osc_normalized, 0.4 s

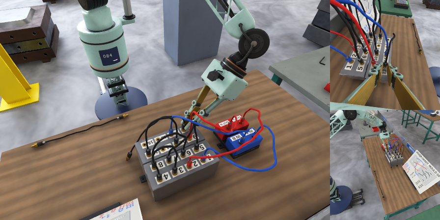R 962 143 145, 0 -60 -80, -100 0 -1, 16. Base. Camera 1355 -116 721, -63 26 -73, 41 91 -3

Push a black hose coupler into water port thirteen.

[0.002, 0.002, 0.028, -0.002, -0.005, 0.004, 0.70, 0.000, 0.000, 0.000]
